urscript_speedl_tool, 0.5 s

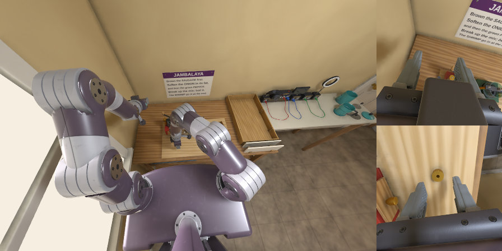R -79 902 384, 0 100 -1, 16 -1 -99, 47. L -272 543 500, -13 57 81, 99 0 15, 60. Base. Camera 1840, 0 85 52, 100 0 0

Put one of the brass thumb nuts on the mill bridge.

speedl(in_tool([0.004, -0.004, 0.078, 0.00, 0.00, 0.00]), a=5) # right
rq_move(128) # right
speedl(in_tool([0.000, 0.000, 0.000, 0.00, 0.00, 0.00]), a=5) # left
rq_move(92) # left
set_base([0.000, 0.000, 0.000])
